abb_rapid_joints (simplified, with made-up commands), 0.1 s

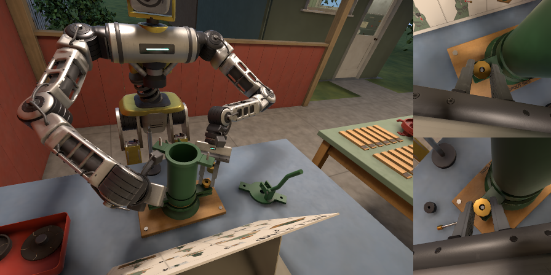R joints 67 20 -72 58 100 -98 -109, 462 -90 86, -47 33 -82, 57 82 0, 27. L joints 48 40 -68 115 38 -68 37, 462 75 87, 48 -31 -82, -55 -84 0, 27. Torso joints 399. Base. Camera 846 -137 570, -73 36 -58, 37 92 11
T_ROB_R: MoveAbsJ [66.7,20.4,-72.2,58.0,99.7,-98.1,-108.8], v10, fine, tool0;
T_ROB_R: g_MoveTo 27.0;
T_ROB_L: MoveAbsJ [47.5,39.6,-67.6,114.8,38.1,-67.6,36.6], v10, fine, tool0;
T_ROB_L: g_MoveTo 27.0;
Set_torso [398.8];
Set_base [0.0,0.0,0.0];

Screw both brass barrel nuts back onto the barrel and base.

T_ROB_R: MoveAbsJ [61.8,29.9,-68.6,72.1,100.1,-85.8,-86.5], v600, fine, tool0;
T_ROB_R: g_MoveTo 0.0;
T_ROB_L: MoveAbsJ [58.9,44.9,-78.1,108.8,61.3,-52.4,8.2], v500, fine, tool0;
T_ROB_L: g_MoveTo 0.0;
